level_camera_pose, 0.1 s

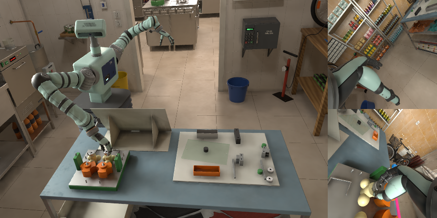R -374 887 1050, 0 100 0, 80 0 -61, 23, tips 13 22 105, 20 57 105, 5 57 105. L -37 673 2041, 0 100 0, -96 0 28, 81, tips 13 10 103, 18 -89 104, 3 -89 105. Base. Camera 1003, -5 53 85, 100 9 0
R406722512500600500580500439023t500500500i500500500m500500500 L491668760500600500404500528081t500500500i500500500m500500500 B500500500

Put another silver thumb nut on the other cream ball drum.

R406723513500600500580500439008t501510498i499494499m500495498
